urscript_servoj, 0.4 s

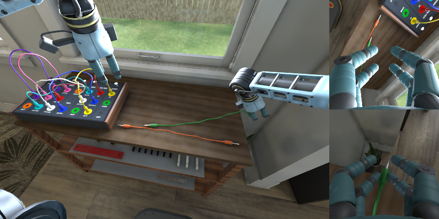R joints 106 30 -125 83 -103 87 37, 571 -310 92, 15 -59 -79, -97 -25 0, 23, tips 19 -20 131, 19 19 131, -19 12 133, -19 -13 134. L joints 135 55 -101 114 -72 100 93, 426 225 327, 27 9 -96, 77 58 27, 20, tips 18 18 131, 19 -18 131, -19 -18 131, -19 18 131. Torso joints 600. Base. Camera 131 15 538, 66 12 -75, 18 -98 0
servoj([1.8541, 0.5319, -2.1842, 1.4401, -1.8055, 1.5263, 0.6429]) # right
rq_move(202) # right
set_thumb([0.019, -0.020, 0.131]) # right
set_index([0.019, 0.019, 0.131]) # right
set_middle([-0.019, 0.012, 0.133]) # right
set_ring([-0.019, -0.013, 0.134]) # right
servoj([2.3581, 0.9662, -1.7576, 1.9891, -1.2629, 1.7510, 1.6225]) # left
rq_move(209) # left
set_thumb([0.018, 0.018, 0.131]) # left
set_index([0.019, -0.018, 0.131]) # left
set_middle([-0.019, -0.018, 0.131]) # left
set_ring([-0.019, 0.018, 0.131]) # left
set_torso([0.600])
set_base([0.000, 0.000, 0.0000])

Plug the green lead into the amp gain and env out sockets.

servoj([1.8532, 0.5705, -2.1884, 1.4232, -1.8287, 1.5070, 0.5993]) # right
set_middle([-0.019, -0.008, 0.123]) # right
set_ring([-0.019, 0.005, 0.126]) # right
servoj([2.1430, 0.3952, -1.9381, 1.7840, -1.3906, 1.7926, 1.4768]) # left
set_base([0.000, 0.000, 0.0002])
